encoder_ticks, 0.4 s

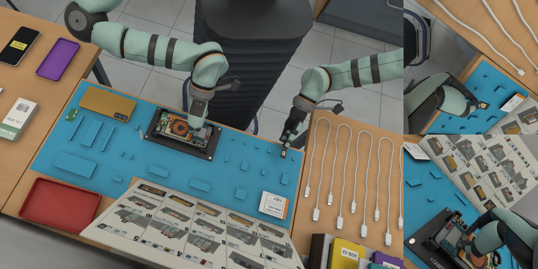R joints 32 48 -64 124 46 -114 135, 374 -189 56, 0 0 -100, 92 -38 0, 6, tips 12 26 104, 13 53 105, 5 37 53. L joints 69 38 -117 108 -1 -60 -43, 431 65 40, 86 -51 -6, 9 4 99, 0, tips 15 -35 104, 14 -44 105, 5 -38 52. Torso joints 306. Base. Camera 647 -244 724, -36 10 -93, 7 99 8
2417,2599,1317,3459,2572,748,3584,6,12,26,104,13,53,105,5,37,53,2830,2485,715,3276,2039,1363,1558,0,15,-35,104,14,-44,105,5,-38,52,306,0,0,2048

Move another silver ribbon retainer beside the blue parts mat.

2445,2548,1327,3411,2592,730,3575,0,13,35,101,14,44,102,5,38,52,2830,2485,715,3276,2038,1364,1558,0,16,-43,101,16,-35,102,5,-38,52,306,0,0,2048
